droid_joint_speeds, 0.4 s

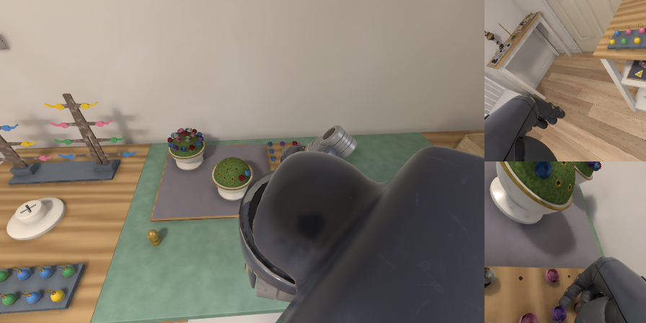R joints 69 33 28 82 22 -100 -84, 206 -648 51, -2 -17 -99, 99 -13 0, 9, tips 15 30 124, 15 63 126, 7 44 74, -10 40 66, -22 39 60. L joints 83 72 -46 100 73 -98 3, 422 443 294, 0 0 -100, -100 0 0, 96, tips 15 12 123, 21 -106 124, 4 -106 125, -13 -107 122, -28 -104 102. Torso joints 531. Base. Head -60 43. Camera 73 -72 638, 36 -63 -68, -87 -50 0

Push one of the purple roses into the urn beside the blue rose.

[0.02, 0.11, -0.01, 0.08, -0.01, -0.18, 0.08, 0.95, 0.002, 0.004, 0.000, 0.001, -0.004, 0.000, 0.000, 0.000, -0.006, 0.000, 0.002, -0.006, 0.002, 0.002, -0.006, 0.00, 0.00, 0.00, 0.00, 0.00, 0.00, 0.00, 0.00, 0.000, 0.000, 0.000, 0.000, 0.000, 0.000, 0.000, 0.000, 0.000, 0.000, 0.000, 0.000, 0.000, 0.000, 0.000, 0.000, 0.000, 0.000, 0.000, 0.00, 0.00]
